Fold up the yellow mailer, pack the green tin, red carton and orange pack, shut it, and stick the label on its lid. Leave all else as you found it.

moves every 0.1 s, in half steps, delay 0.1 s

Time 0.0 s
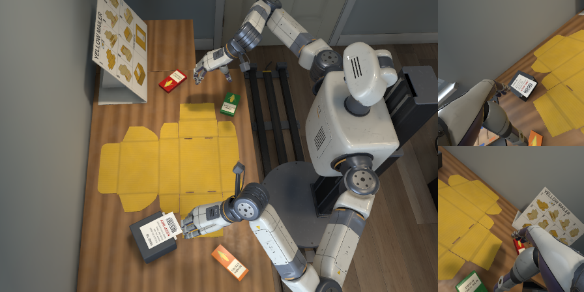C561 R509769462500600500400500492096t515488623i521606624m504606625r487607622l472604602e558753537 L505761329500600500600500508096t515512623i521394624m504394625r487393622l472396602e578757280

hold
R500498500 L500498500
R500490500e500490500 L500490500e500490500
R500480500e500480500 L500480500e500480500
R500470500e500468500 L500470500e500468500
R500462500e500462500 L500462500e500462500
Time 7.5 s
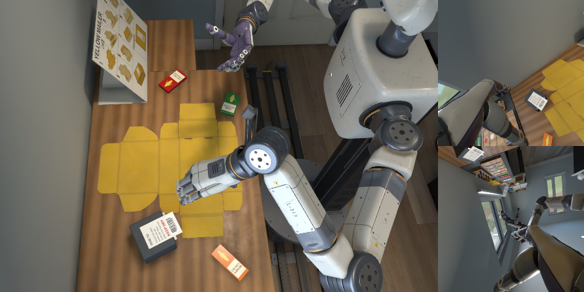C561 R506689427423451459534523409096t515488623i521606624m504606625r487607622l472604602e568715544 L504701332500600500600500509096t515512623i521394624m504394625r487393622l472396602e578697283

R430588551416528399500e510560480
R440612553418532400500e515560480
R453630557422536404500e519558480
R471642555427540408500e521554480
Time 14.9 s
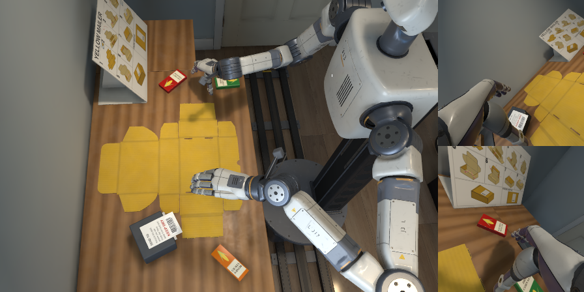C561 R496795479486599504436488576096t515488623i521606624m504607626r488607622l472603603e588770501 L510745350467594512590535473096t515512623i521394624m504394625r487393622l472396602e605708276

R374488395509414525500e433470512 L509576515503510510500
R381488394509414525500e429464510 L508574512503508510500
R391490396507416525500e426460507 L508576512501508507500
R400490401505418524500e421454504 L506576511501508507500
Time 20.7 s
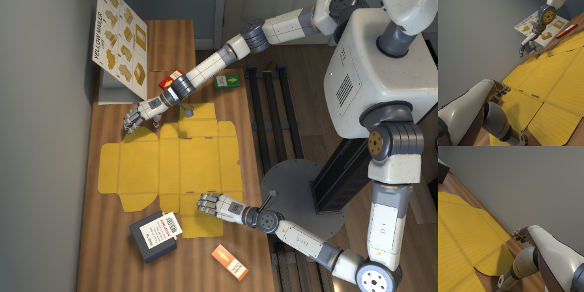C561 R444804430460589477423454456096t515484620i521606624m504607626r488607622l472605602e547747496 L514804356458588519580547463096t516508623i521394624m504394625r487393622l472396602e614743290

hold
hold
hold
hold
Lt499500500
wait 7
Rt499501500
hold
R503500488500498500500 L494500504
R511498463500494500500t500502502 L487498512500502500500e478498500
R517496447500490500500t501503503 L480498518t500501500e471500501
R518498451500490500500 L483500515500502500500t500504500e477502504
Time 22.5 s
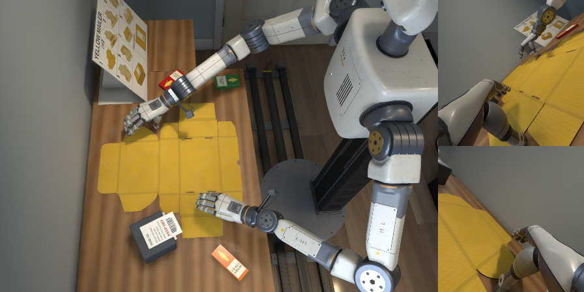C561 R445804427460589476424454454096t514485621i521606624m504607626r488607622l472605602e546747495 L512804357458588520580547463096t515508623i521394624m504394625r487393622l472396602e612743291

R519500469500494500500 L498500514500504500500e490502503
R530500490500496500500 L524498516500508500500t500501500e510498497
R545500505t501500500 L547500521499510502500t500501500e526496493
R557500514500496500500t502499500 L564500524499512502500t501501500e535494493
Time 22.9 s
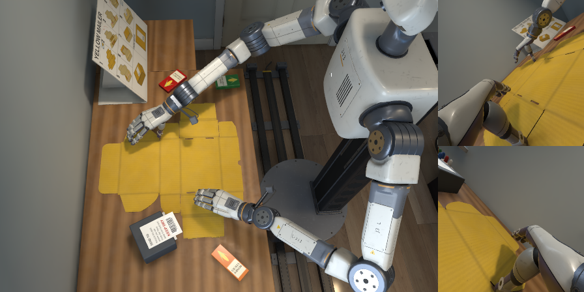C561 R450804420462589474427454450096t513489623i521606624m504607626r488607622l472605602e547749494 L512804360459589521579546460096t514512623i521394624m504394625r487393622l472396602e610743291

R565500516t502498500 L571500527500516500500e542492493
R569500517500496500500t502498500 L577502529501518498500e543490494
R571500516498494499500 L577502529502518501500e542488493
R569502517498494499500 L573500527502518501500e537488493
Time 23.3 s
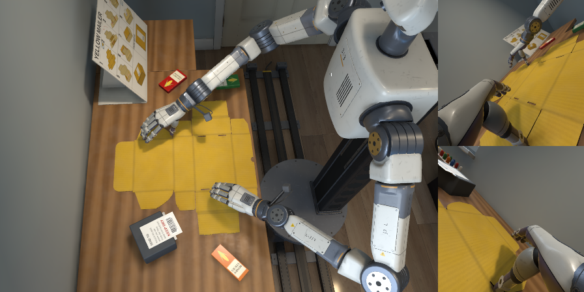C561 R463804423462589473428454448096t515489623i521606624m504607626r488607622l472605602e557754503 L526804366461589525574546452096t515513623i521394624m504394625r487393622l472396602e618741289

R564502517t502498499 L567500525500520500500e532488496
R553502513500496500500 L559502524500518500500t502500500e526490495
R533498520500498500500t502497499 L546500514500512500500e521490496
R506494533500504500500t501497499 L530494501501506498500e519486495
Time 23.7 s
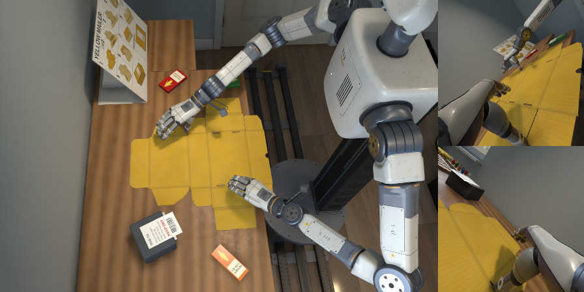C561 R476804427463588472430453446096t515489623i521606624m504607626r488607622l472605602e567757511 L541804371464588530567547442096t515513623i521394624m504394625r487393622l472396602e625739288

R489492537500506500500 L516492493e517488496
R489494521500504500500t499500500 L507494494t499500500e508492497
Rt499501501
hold
